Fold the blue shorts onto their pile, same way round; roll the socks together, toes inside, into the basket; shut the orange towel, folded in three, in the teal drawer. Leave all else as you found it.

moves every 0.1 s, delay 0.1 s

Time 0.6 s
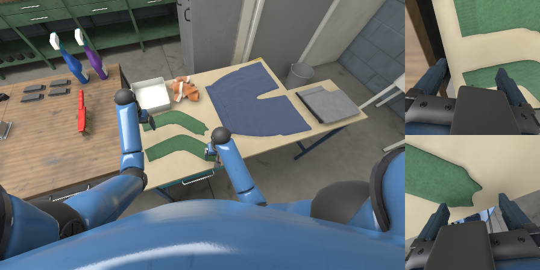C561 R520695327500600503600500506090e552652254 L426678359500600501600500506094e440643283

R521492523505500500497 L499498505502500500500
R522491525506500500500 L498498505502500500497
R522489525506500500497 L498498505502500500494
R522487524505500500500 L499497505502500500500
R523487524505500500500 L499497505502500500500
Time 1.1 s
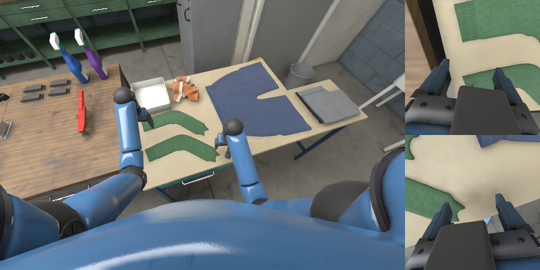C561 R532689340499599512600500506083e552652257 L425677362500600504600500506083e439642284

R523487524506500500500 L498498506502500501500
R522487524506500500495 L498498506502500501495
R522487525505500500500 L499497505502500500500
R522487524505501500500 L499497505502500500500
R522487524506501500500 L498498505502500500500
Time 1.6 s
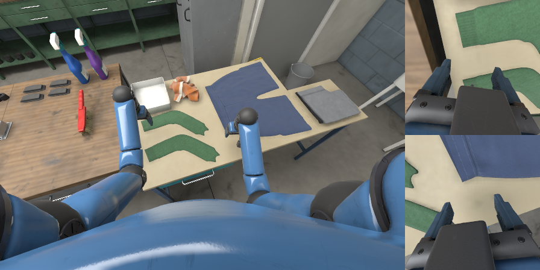C561 R545682354499597522600500506078e552651264 L425676365499600508600500506078e439642285

R522487524506500500495 L498498505502500500495
R523486525506500500500 L499498505502500500500
R523487525505500500500 L499497505502500500500
R521488522505500500500 L499497504502500500500
R518489520505500500497 L498498504502500500497
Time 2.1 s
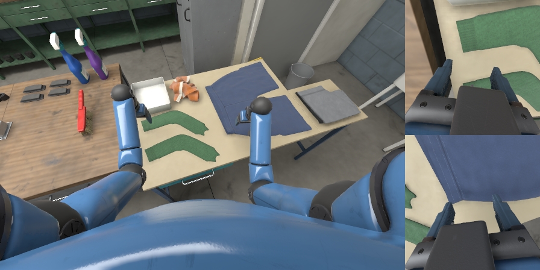C561 R557675367498595532600500505073e555649273 L424675368499599512600500506073e438641286

R514491516504500500500 L499499503
R511493511503500500500 L499499502501500500500
R506496506
R502498502 L500499500
L500499500
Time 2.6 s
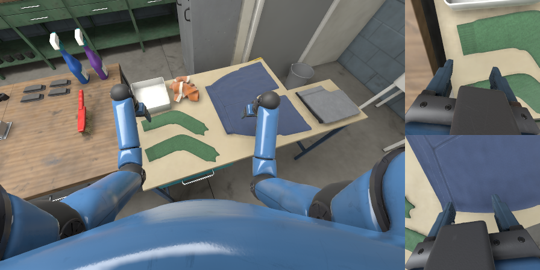C561 R563671374498593537600500506070e557647278 L423674369499599514600500505070e438641287

hold
R500500500
B500497502
B502488507
B503475515
B505463522
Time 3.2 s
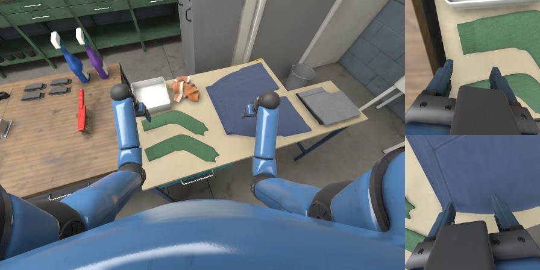C561 R564671374499593537600499506070e558647278 L424674369500599514600499506070e439641287

B506453527
B508447530
B509442534
B509440536
B509441536
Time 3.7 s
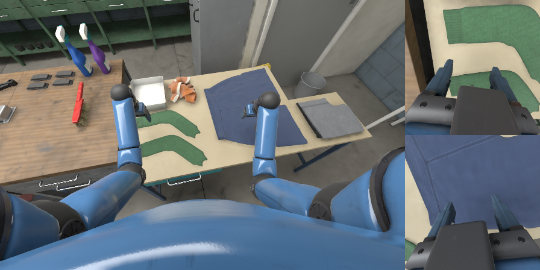C561 R563671374498593537600500506070e554647277 L423674369499599514600500505070e435641287

B509445533
B508449530
B506457526
B504466521
B503478514
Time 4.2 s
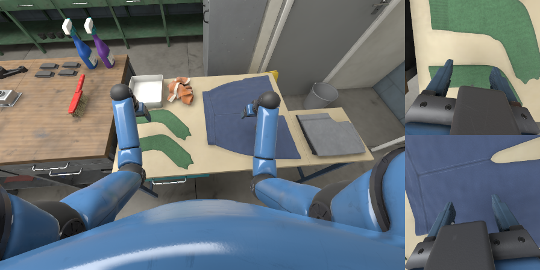C561 R563672374498593537600500506070e554647277 L423674369499599514600500505070e435641287

B501490506
B501495501
B504489500
B508478500
B512467500
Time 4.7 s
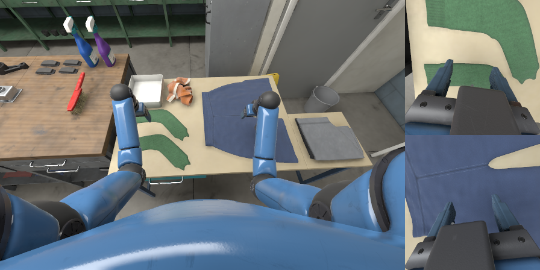C561 R565670374499593538600499506070e558648279 L424674370500599514600499506070e440641287

B515458499
B517450499
B519445500
B520442501
B521440500
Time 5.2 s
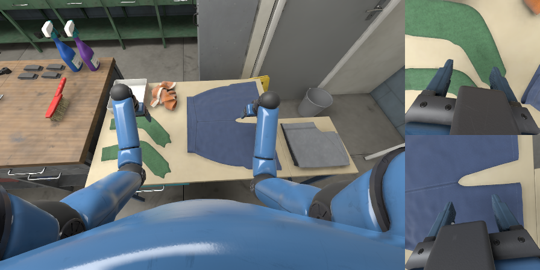C561 R563671374498593537600500506070e553647277 L423674369499599514600500505070e435641285

B521440500
B521441500
B520444500
B518448499
B516455500
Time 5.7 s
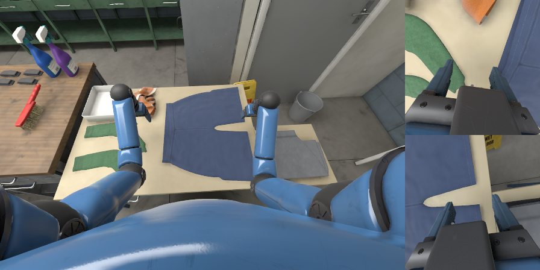C561 R563671374498593537600500506070e553647277 L423674369499599514600500505070e434641285

B513464500
B510473500
B506483500
B502493500
hold
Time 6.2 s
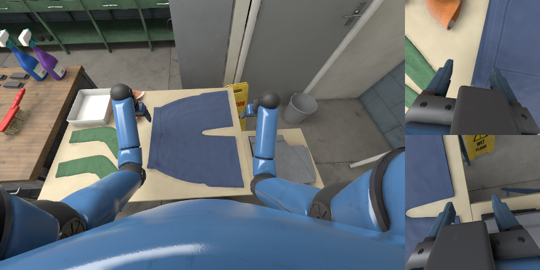C561 R563672373498593537600500506070e555647278 L423674369499599513600500506070e437641286

hold
hold
hold
hold
hold
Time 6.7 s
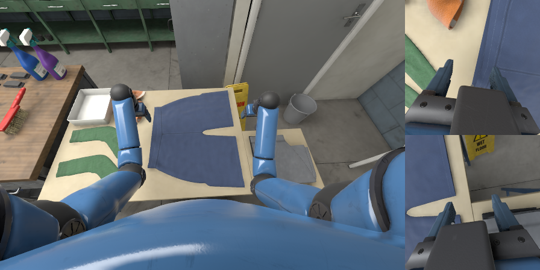C561 R563671374498593537600500506070e557647278 L423674369500599514600500506070e438641287

hold
hold
hold
R498497504 L501497502
R496495510500500500497 L502494506500500500497
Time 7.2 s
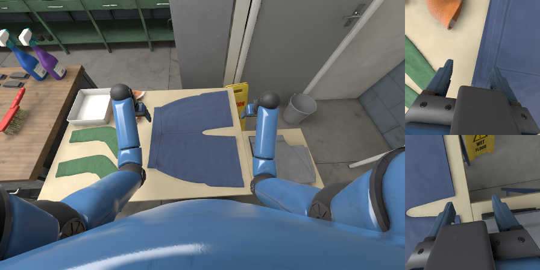C561 R563671374498593537600500506070e557647278 L423674369500599514600500506070e438641287

R493492517501500500500 L502491509499500500500
R491488522501500500496 L503489512499500500496
R489486526501500500500 L504486514499500500500
R487484529 L504484515499500500496
R487483530501500500500 L504483516499500500500
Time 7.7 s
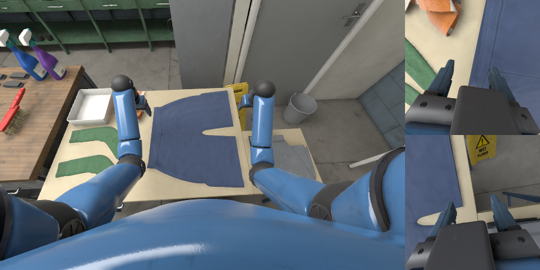C561 R558665385498592538600500506066e556644288 L425668375499599512600500506064e438637293

R487483530502500500496 L504483517
R487483530 L504483517499500500500
R487483530 L504483516499500500496
R487483530501499500500 L504483516499500500500
R487484530502500501496 L504484516
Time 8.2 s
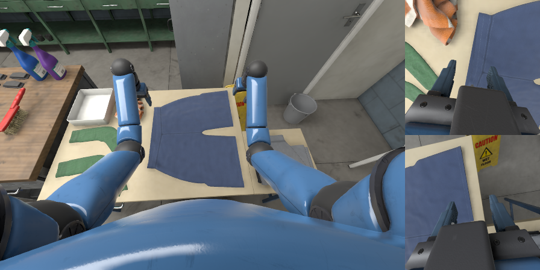C561 R551656402498592540600500506062e554635304 L427659385499599510600500506060e438629304

R487484531502500501500 L504483516499500500500
R487483530 L505483516499500500496
R487483530502500500500 L505483516499500500500
R487483530502500500496 L504483516
R486483530 L504483516499500499500
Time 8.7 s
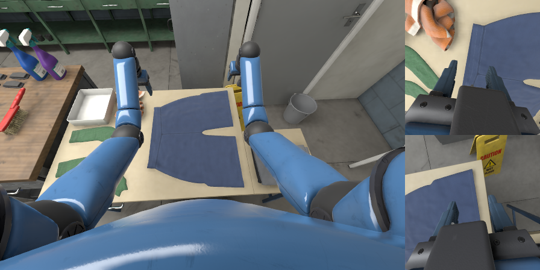C561 R544647420497590542600500506054e550622318 L430649394499600508600500506056e438619313

R487483530501500500500 L504483516499500499497
R487483530502500500500 L504483517499500500500
R487483529502500500497 L504484516
R488484527 L504485514
R490487523501500500500 L503487512499500500497
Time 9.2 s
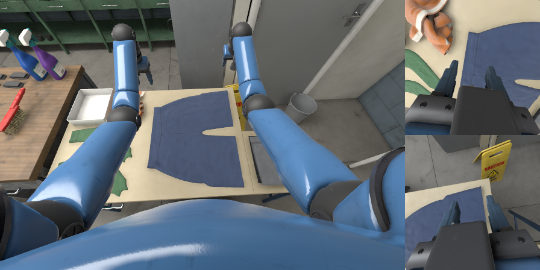C561 R537638436498590544600500506051e546602331 L432641403500600506600500506053e439607322

R493490517 L502490509
R495493511501500500500 L502493506
R497496505 L501496503
R499498501
hold
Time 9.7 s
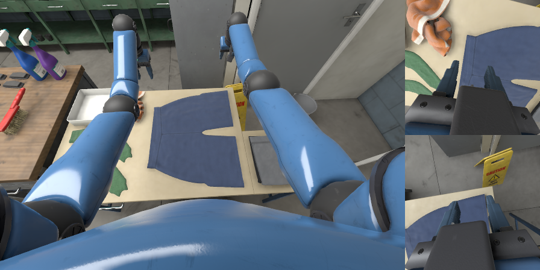C561 R534635443498589545600500506051e544585337 L433637407500600505600500506050e440599327

hold
hold
R500502500 L500502500
R500507500e501508500 L500507500e500507500
R500512500e501515500 L500512499e500513500
R500517500e501519500 L500516499e500518500
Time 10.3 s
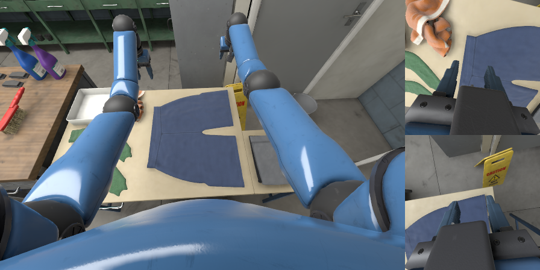C561 R534635443498589545600500506051e544584338 L433637407500600505600500506050e439598327

R500519500e501521500 L500519500e500520500
R500524500e501523500 L500524500e500522500
R500527500e501523500 L500527500e500523499
R500524500e501522500 L500524500e500522499
R500522499e501522500 L500522500e500522500
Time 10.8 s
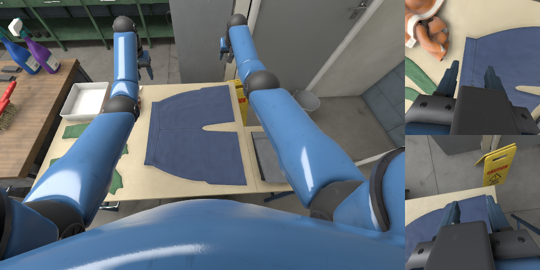C561 R534636443498589545600500506051e544584337 L433638407500600505600500506050e439598326

R500520500e500522500 L500521499e500521500
R500520500e501522500 L500521499e500521500
R500520500e501522500 L500520500e500521500
R500521500e501523500 L500520500e500521500
R500523500e500523500 L500522500e500522500
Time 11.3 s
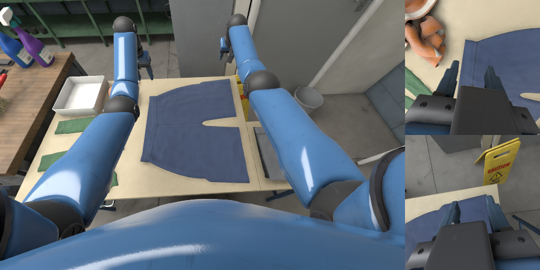C561 R534636443498589545600500506051e544584337 L433638407500600505600500506050e439598327

R500522499e500523500 L500522500e500522500
R500521499e500523500 L500522499e500522500
R500520500e500522500 L500521499e500521500
R500521500e501521500 L500521499e500521500
R500520500e501521500 L501520500e500520500
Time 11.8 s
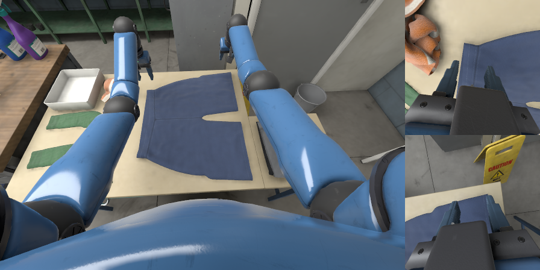C561 R534636443498589545600500506051e544584337 L433638407500600505600500506050e439598326

R500520500e500521500 L501520500e500520500
R500521500e500522500 L500520500e500521500
R500521500e500523500 L500521499e500521500
R500521500e500523500 L500521499e500521500
R500518500e500522500 L500519500e500520500
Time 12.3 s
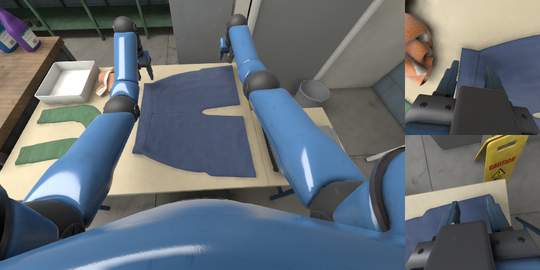C561 R534636443498589545600500506051e544584337 L433638407500600505600500506050e440598326

R500514499e500521500 L500514500e500518501
R500509499e500514500 L500508500e500512501
L500504499
R500500500
hold
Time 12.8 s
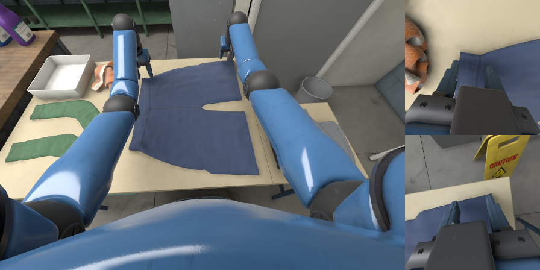C561 R534634443498589545600500506051e544585337 L433636407500600505600500506050e440599327

hold
hold
R501502500 L500501500
R501503500501500500500 L501502500
R502504501 L502504499
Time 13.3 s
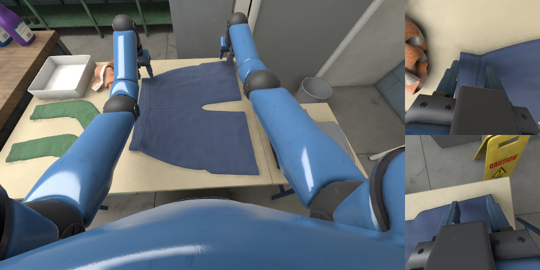C561 R534635444498589545600500506051e544585337 L433637407500600505600500506050e440599327

R503506501502500501500 L503505499499499500500
R504507502 L504506500
R504509502502500500500 L504507500499500500500
R504506502503500500500 L503507499
R503506501 L503505499
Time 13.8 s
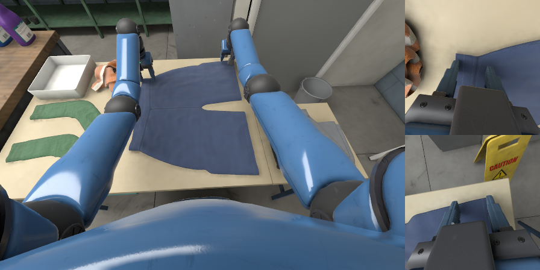C561 R536639444497587548600500506051e545588337 L435640407500600504600500506050e440599327

R502505501501499500500 L502504499
R502503501 L502502500
R501502500501500500497 L501501500
hold
hold
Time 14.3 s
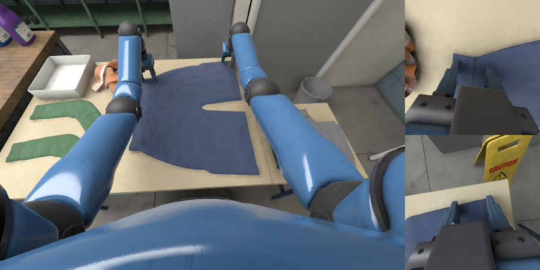C561 R537641445496586550600500507051e546591336 L436642406500600504600500506050e441600326

R500499500500500500509
hold
hold
hold
hold
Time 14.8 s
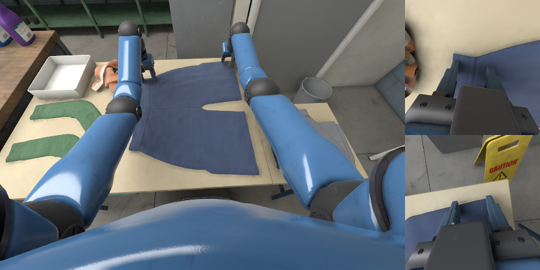C561 R537641445496586550600500507050e546591336 L436642406500600504600500506050e441600326

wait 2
R500501500 L500501500
R500502501
R500502501 L500502500
R500501501 L500502500
R500501501 L500502500
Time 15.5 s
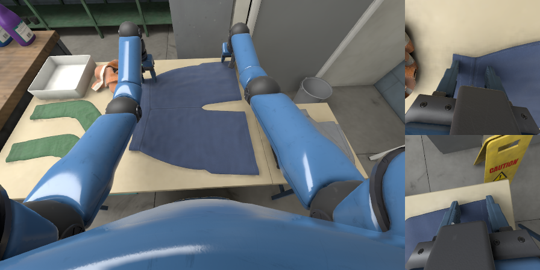C561 R537641446496586550600500507050e546590336 L436643407500600504600500506050e441600326

R500501501 L500502500
R500502501
L500502500
R500502500
R500503501 L500503500
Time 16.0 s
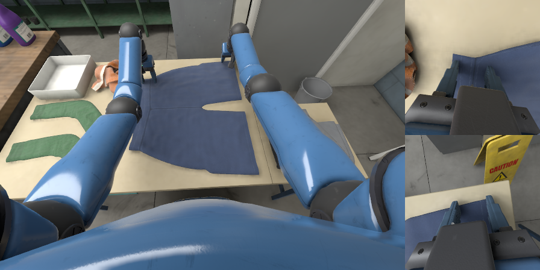C561 R536641446497586550600500506050e546588337 L436643407500600504600500506050e441600327

hold
hold
R499503501499500500493 L501504500499500500494
hold
R498504500500500500490 L502504500500500500490
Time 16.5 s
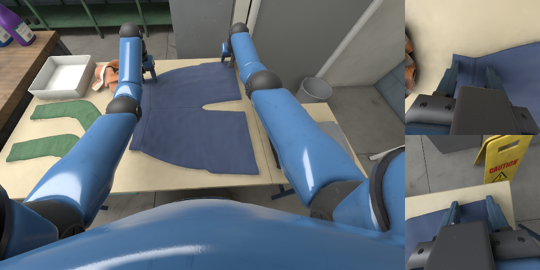C561 R536642447497587550600500506050e546586338 L436643407499600504600501506050e441600327

R497503500 L503504500
R497504500500500501490 L504504500499500499490
R498504500500500501493 L503504500499500499493
R498504500499500500490 L503504501500500499490
R497505501 L503504501
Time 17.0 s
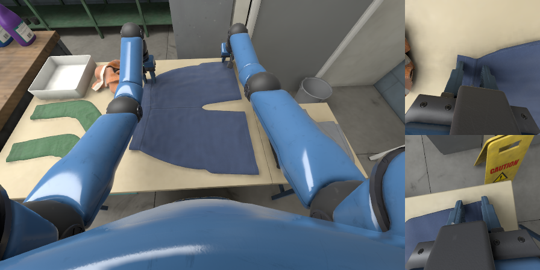C561 R535642447497586551600500506029e545587338 L437643407499600503600500506031e442600327

R496505500499500500495 L503504500500500500492
R496505500 L503505500
R497505500500500501495 L503505501499500500496
R497505500 L503505501
R497506500499500500494 L503505501500500499494
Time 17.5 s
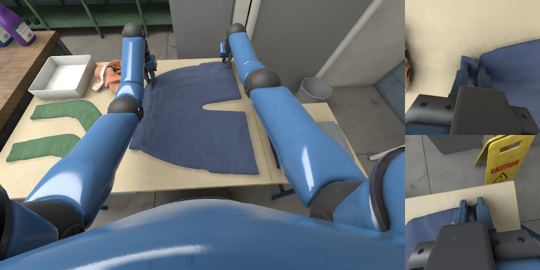C561 R534642447497586551600500506019e544584338 L438643407499600503600501507019e442600327

R496506500
R496506499499500501496 L502505500500500499495
R496506499 L503505501
R497506500499500500497 L503505501499500500494
R496506500 L503505501499500500494
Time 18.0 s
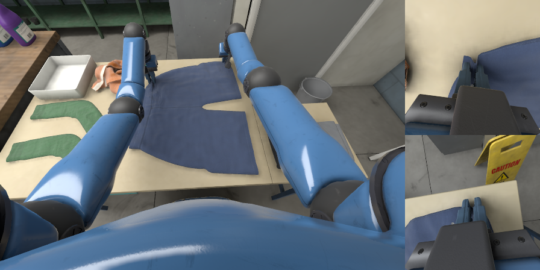C561 R533642447497586551600500506005e544583339 L439643407500600504600500507011e443600327

R496506499 L503505501500500500495
R497507499499500501495 L503505500500500499495
R498507500 L503505500499500499495
hold
R498506499
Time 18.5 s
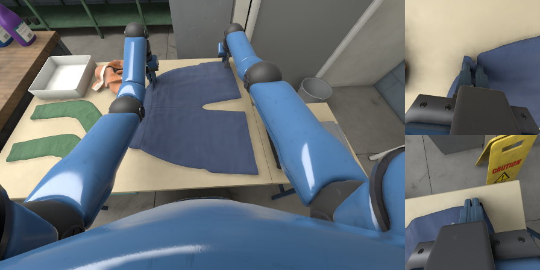C561 R532642447497586551600500506002e543579340 L440643407500600503600500506011e443600327

hold
L501506501
hold
hold
hold
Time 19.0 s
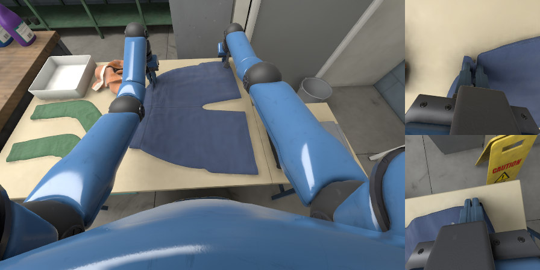C561 R532642447497586551600500506002e543580339 L440643407500600503600500507011e443599327

R499503499 L501503500500500500500
R499498498 L501500500501500500500
R500491498 L501495500
R500484497 L500490499502500500500
R501479494 L500485497503501500500
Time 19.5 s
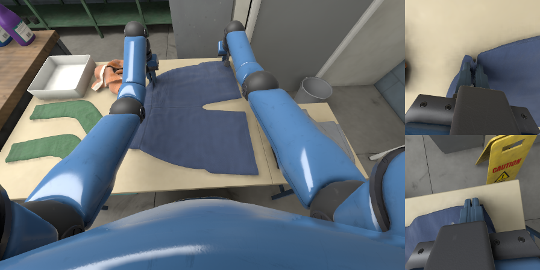C561 R531640446497587550600500506002e543586337 L441642407499600504600500506011e444601326

R501477493 L500484496503501500500
R501477493 L500484497503500500500
R500477493 L500485497503500500500
R500478491 L500486496504500500500
R501478490 L501487495504500500500
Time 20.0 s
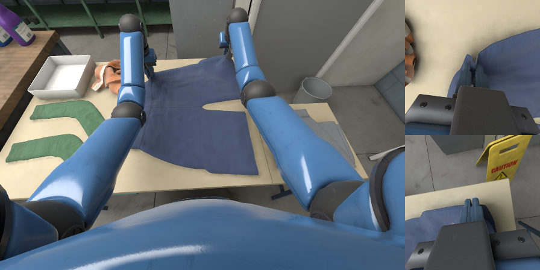C561 R532627442496587550600501506002e544592335 L441633405500599511600500506011e444604324

R502478489501499500500 L500487494504500500500
R502479488 L500487494504500501500
R502479487501500500500 L500489495504500501500
R501481488 L500494498503500500500
R500489492 L500498499
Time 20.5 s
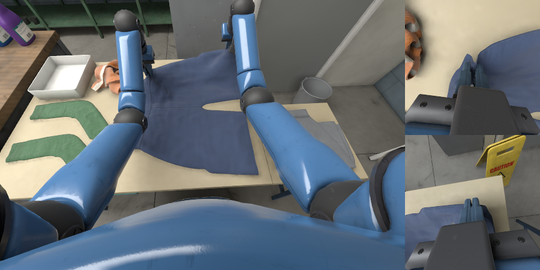C561 R533615436496586552600500507002e544597333 L441627402499598519600500506011e444608322

R500496498 L500500500
hold
hold
hold
hold
hold
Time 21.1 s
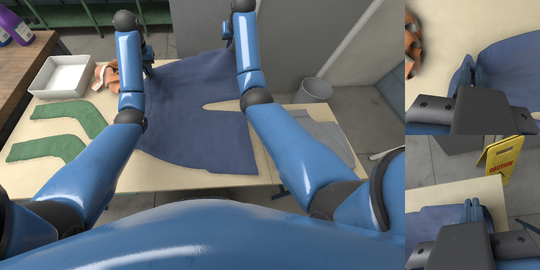C561 R533613434496586551600500507002e544598333 L441627403499598519600500506011e444609322

R500498500
hold
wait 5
R501500499
Re500500499 Le500498499
R500500500 L500500499
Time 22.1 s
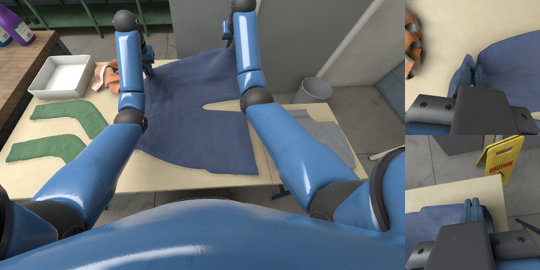C561 R533613434496586551600500507002e544598333 L441627402499598519600500506011e444609322

Re500497498 Le500496497
Re500496497 Le500494497
Re500495497 Le500493497
R500501499e500495496 Le500493496
Re500494496 L500500500e500492496
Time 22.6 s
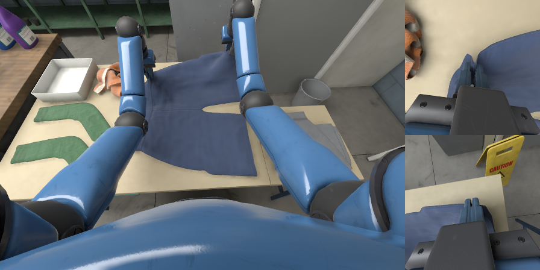C561 R533618434496586551600500507002e544601332 L441632402499598519600500506011e444612320

Re500492496 Le500491496
Re500492496 Le500490495
Re500490495 Le500489495
Re500489495 Le500488495
Re500489495 Le500487495
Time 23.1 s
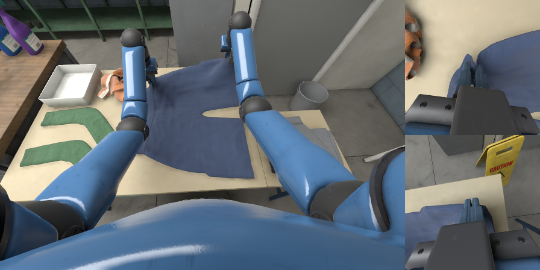C561 R533627434496586551600500507002e544605330 L441642402499598519600500506011e444616318

Re500489495 Le500487495
Re500488496 Le500487495
Re500488496 Le500486495
Re500487496 Le500486495
Re500487496 Le500485496
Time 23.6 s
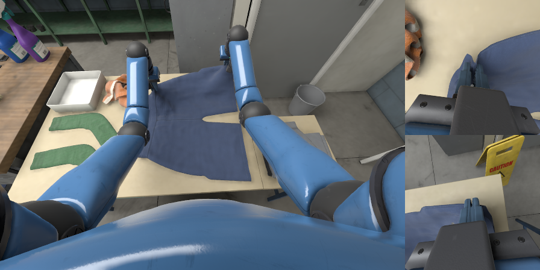C561 R533638434496586551600500507002e544609328 L441652402499598519600500506011e444619315

Re500486496 Le500485496
Re500486496 Le500485496
Re500486497 Le500484496
Re500485497 Le500484497
Re500484497 Le500484497
